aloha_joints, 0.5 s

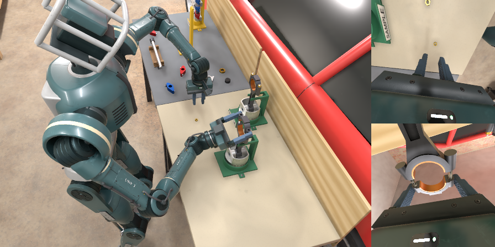R joints 40 9 -79 82 -80 -57 114, 548 78 257, 88 30 37, -33 94 2, 94. L joints 65 71 -87 118 -107 75 -27, 365 312 124, 0 0 -100, -97 -25 0, 29. Torso joints 467. Base. Camera 392 -715 1170, -5 65 -76, 100 9 0
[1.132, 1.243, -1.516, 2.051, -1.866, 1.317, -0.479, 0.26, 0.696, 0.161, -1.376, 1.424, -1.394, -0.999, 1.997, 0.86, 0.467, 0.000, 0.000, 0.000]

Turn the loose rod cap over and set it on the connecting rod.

[1.131, 1.243, -1.516, 2.051, -1.866, 1.317, -0.479, 0.26, 0.690, 0.154, -1.384, 1.399, -1.414, -1.006, 2.021, 0.77, 0.467, 0.000, 0.000, 0.000]
